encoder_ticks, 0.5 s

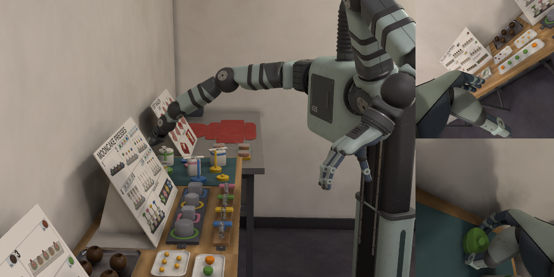R joints 88 44 32 43 25 -1 -18, 581 -590 5, 4 -4 -100, 66 -75 5, 48, tips 12 5 104, 20 64 105, 5 65 105, -8 34 55. L joints 156 11 -82 126 -62 -16 -48, 307 470 273, 0 0 -100, -100 0 0, 81, tips 13 10 103, 18 -89 104, 3 -89 105, -11 -90 102. Torso joints 807. Base. Camera 805 1329 625, -23 -94 -26, -97 25 -2
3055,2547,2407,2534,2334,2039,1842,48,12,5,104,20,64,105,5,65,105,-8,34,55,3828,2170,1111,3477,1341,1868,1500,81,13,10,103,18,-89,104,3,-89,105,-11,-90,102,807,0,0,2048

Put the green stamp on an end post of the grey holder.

3101,2566,2398,2592,2352,2067,1836,30,14,26,102,19,56,103,5,57,103,-8,34,51,3829,2170,1110,3477,1340,1868,1499,81,13,10,103,18,-89,104,3,-89,105,-11,-90,102,807,0,0,2048
